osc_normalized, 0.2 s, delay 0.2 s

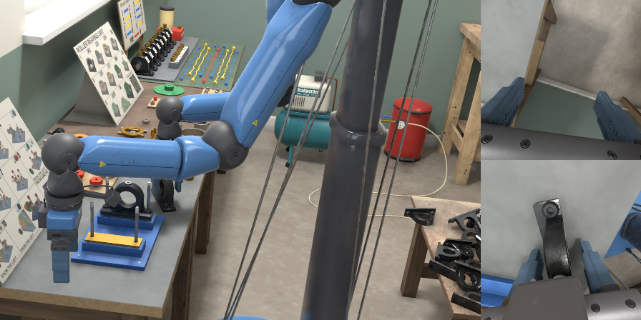R 345 -109 35, 0 0 -100, -96 -29 0, 53. L 531 398 130, 0 0 -100, 0 100 0, 94. Base. Camera 354 1441 832, -12 -90 -41, -99 9 9

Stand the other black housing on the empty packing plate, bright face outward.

[-0.002, -0.004, -0.003, 0.000, 0.000, 0.000, 0.72, 0.000, 0.000, 0.000, 0.000, 0.000, 0.000, -1.00, 0.000, 0.000, 0.000]
